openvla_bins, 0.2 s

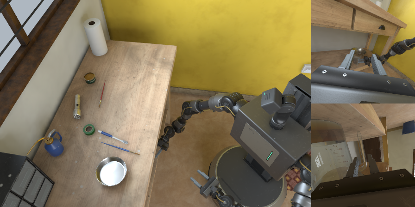R -10 379 1907, -55 79 -28, 82 46 -33, 28. L 226 405 1456, -69 -52 51, 72 -58 38, 50. Camera 2104, -6 -60 -80

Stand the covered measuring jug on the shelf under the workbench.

138 114 133 128 128 128 64 128 128 128 128 128 128 115
